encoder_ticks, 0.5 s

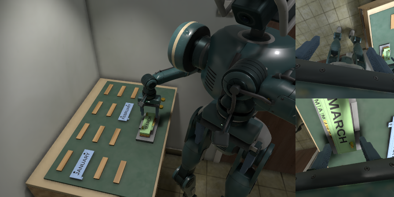R joints -54 7 35 135 32 -89 -50, 92 -382 76, 0 1 -100, 53 -85 -1, 66. L joints 110 35 -83 118 113 -98 86, 339 98 438, 0 0 -100, 0 -100 0, 110. Torso joints 487. Base. Camera 678 199 862, -54 -55 -64, -70 71 -2
1434,2126,2449,3585,2411,1037,1473,66,3297,2449,1108,3392,3338,928,3023,110,487,0,0,2048

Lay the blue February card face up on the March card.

1456,2217,2587,3483,2544,1012,1404,66,3297,2449,1108,3392,3338,928,3023,110,487,0,0,2048
